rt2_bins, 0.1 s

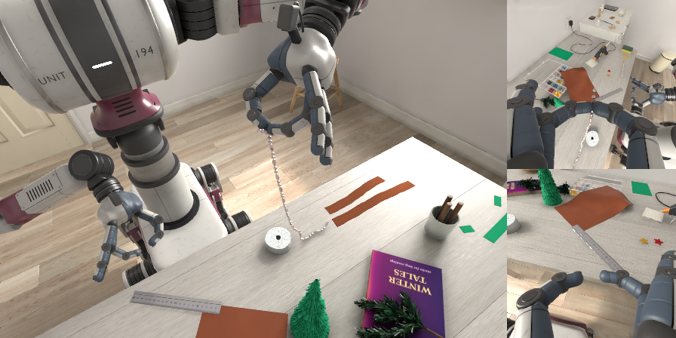R 363 -86 820, 81 14 -57, 26 -96 13, 22, tips 0 -20 129, 23 101 131, 0 19 131, -23 101 131. L 512 167 1119, 32 -75 -58, -92 -39 0, 0, tips 0 11 130, 23 -84 142, 0 -6 132, -23 -84 142. Camera 790 14 1351, -67 29 -69, 49 87 -11

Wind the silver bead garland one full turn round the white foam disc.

0 128 128 128 128 128 128 212 128 128 128 128 128 128 128 128 128 128 128 128 128 127 128 128 128 128 255 128 128 128 128 128 128 128 128 128 128 128 128
